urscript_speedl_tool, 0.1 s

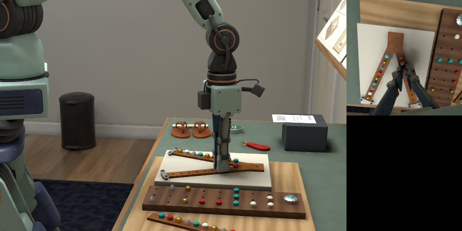R 109 441 1184, 1 100 -1, 24 -1 -97, 11. Base. Camera 498, 0 27 96, 100 0 0

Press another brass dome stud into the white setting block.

speedl(in_tool([0.000, 0.000, 0.000, 0.00, 0.00, 0.00]), a=5)
rq_move(255)
set_base([0.000, 0.000, 0.00])
